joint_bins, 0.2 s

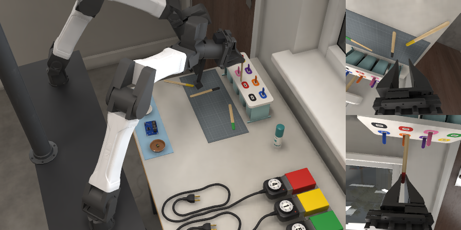R joints 38 40 76 -6 130 13, 610 3 198, 97 -6 -25, 6 100 0, 9. L joints 16 34 85 39 89 36, 506 142 72, 36 -13 -93, -30 92 -24, 27. Camera 79 -955 1171, 20 63 -75, 94 -35 -5

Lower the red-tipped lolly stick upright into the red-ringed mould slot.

128 128 128 128 128 128 14 128 127 129 127 128 128 91
